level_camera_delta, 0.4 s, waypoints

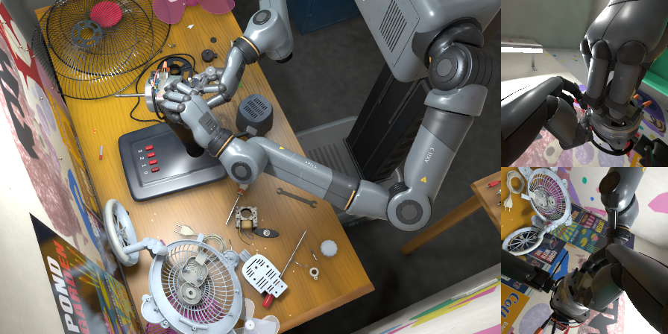R -94 976 579, -95 28 -12, 12 1 -99, 29, tips 16 24 123, 26 70 125, 6 70 126, -14 43 57. L -146 945 534, -83 38 41, 21 89 -40, 6, tips 17 -32 108, 25 -64 111, 6 -44 75, -13 -41 66. Base. Camera 1384, 3 93 38, 100 -4 0

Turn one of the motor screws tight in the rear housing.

R501499501500501500485t511556466i497467486m500466482r500500500 L502504495500500500498t500500500i500504498m500500500r500500500 B500500500
